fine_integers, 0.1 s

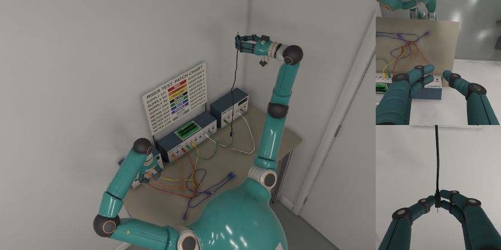R 393 -372 1646, 98 18 -8, -18 98 0, 6, tips 0 -13 144, 12 10 146, -12 10 146. L 350 185 1222, 6 0 -100, -1 100 0, 16, tips 0 17 145, 12 -16 146, -12 -17 147. Base. Camera -342 419 2305, 56 -37 -74, -62 -78 -8
39314,-37217,164644,-1434,16466,1396,559,0,-1278,14420,1152,1021,14580,-1151,959,14603,34976,18493,122195,-77,30859,38,1632,0,1724,14546,1152,-1585,14638,-1152,-1651,14681,0,0,0

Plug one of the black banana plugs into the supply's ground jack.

39307,-37178,164624,-1430,16463,1393,0,0,1222,13071,1151,-903,13657,-1152,-1054,13583,34967,18509,122195,-79,30857,32,1635,0,1734,14553,1151,-1589,14630,-1151,-1606,14614,12,0,-2
